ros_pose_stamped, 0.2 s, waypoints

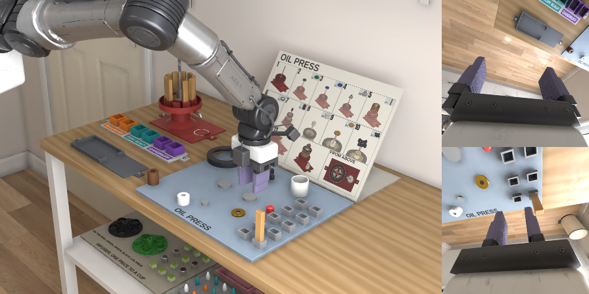R 163 -697 143, 1 0 -100, -37 -93 -1, 33. L 378 -30 387, 0 0 -100, -12 -99 0, 94. Base. Camera -989 -1202 837, 80 41 -44, 46 -89 1
right_pose: {position: {x: 0.1631, y: -0.6966, z: 0.1432}, orientation: {x: -0.982, y: 0.190, z: -0.004, w: 0.003}}
right_gripper: {position: 0.0328}
left_pose: {position: {x: 0.3783, y: -0.0303, z: 0.3873}, orientation: {x: -0.998, y: 0.060, z: -0.001, w: 0.002}}
left_gripper: {position: 0.0940}
base: {forward: 0.0000, left: 0.0000, turn_left: 0.000}

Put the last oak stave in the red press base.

right_pose: {position: {x: 0.1339, y: -0.7250, z: 0.1353}, orientation: {x: -0.983, y: 0.182, z: 0.000, w: 0.000}}
left_pose: {position: {x: 0.3784, y: -0.0302, z: 0.3873}, orientation: {x: -0.998, y: 0.060, z: -0.001, w: 0.002}}
base: {forward: 0.0000, left: 0.0002, turn_left: 0.000}
